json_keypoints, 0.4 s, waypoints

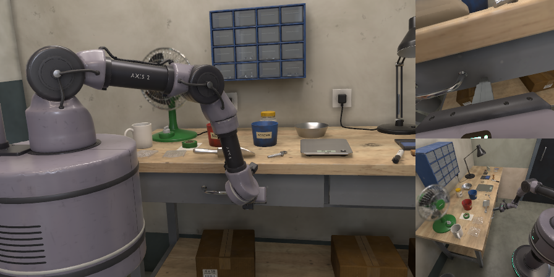R 537 -355 20, 88 0 -47, 0 -100 0, 0. Camera -739 -514 520, 95 23 -21, 22 -97 -6
{"arm": {"points": [431.5, -354.9, 76.9, 537.1, -344.8, 20.0, 537.2, -364.8, 20.0]}}

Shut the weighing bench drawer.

{"arm": {"points": [446.7, -354.7, 76.7, 552.4, -345.2, 19.8, 552.3, -365.2, 19.9]}}
